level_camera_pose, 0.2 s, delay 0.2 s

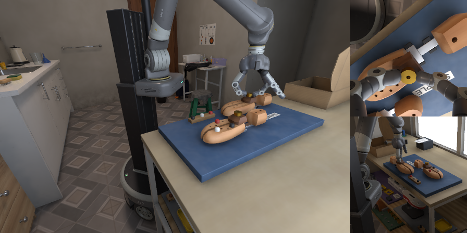R 319 249 701, 0 100 0, 98 0 -21, 22, tips 0 -24 159, 30 125 157, 0 21 161, -30 121 161. Base. Camera 343, -2 43 90, 100 5 0
R580562425500600500598500479022t500500500i500500500m500500500r500500500 B500500500

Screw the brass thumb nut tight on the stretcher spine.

R580562425500600500598500478007t500503496i500490508m500490495r500491507
